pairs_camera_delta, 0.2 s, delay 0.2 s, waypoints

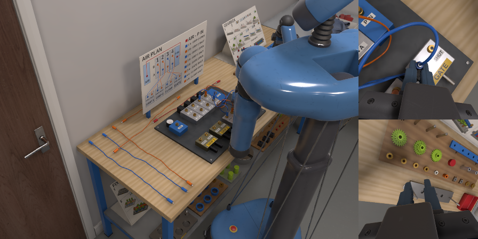R 583 -433 2074, -4 47 88, 12 -87 47, 24. L 341 -91 1931, 9 26 96, 98 12 -13, 11. Base. Camera 1279, 2 -75 -66

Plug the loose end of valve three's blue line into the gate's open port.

R: position x=-1 y=+0 z=+1 rotation rx=-0.1 ry=+0.0 rz=+0.0 | L: position x=+0 y=+6 z=+6 rotation rx=-0.6 ry=+0.0 rz=+0.8 grip=-11 | base forward=+0 left=+0 turn_left=+0.0
